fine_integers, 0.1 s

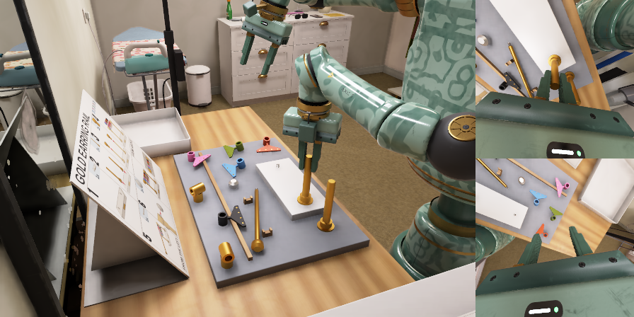R 390 -378 1131, 29 -11 -95, 60 -75 27, 55. L 372 -108 979, 0 0 -100, -71 70 0, 16. Base. Camera 732 465 1387, -28 -81 -51, -94 34 -2
39030,-37814,113061,27405,9887,3543,5469,37201,-10771,97872,12076,-28965,-17,1594,0,0,0

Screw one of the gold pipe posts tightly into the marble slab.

38998,-37789,113100,27405,9886,3550,5469,37160,-10790,97934,6188,-30739,98,1099,6,17,1
